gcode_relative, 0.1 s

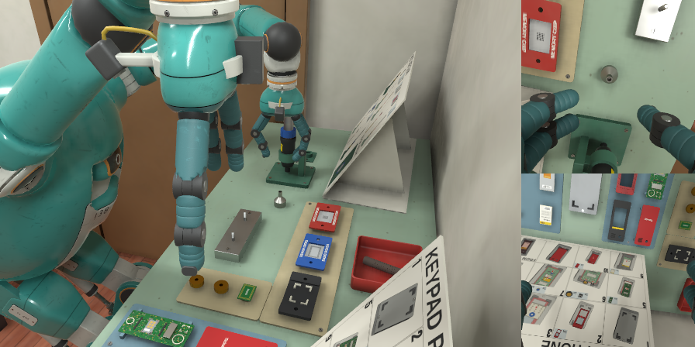R 491 -490 356, 0 0 -100, 0 100 0, 126, tips 0 -75 146, 12 74 147, -12 74 147. L 531 37 138, 0 1 -100, -100 7 0, 49, tips 0 34 145, 12 -32 147, -12 -32 146. Base. Camera 563 -793 552, -8 87 -49, 100 9 -1

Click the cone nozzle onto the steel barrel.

T2 G91 G1 X0.3 Y-1.6 Z-14.9 A0.2 B0.0 C3.9 S49.6
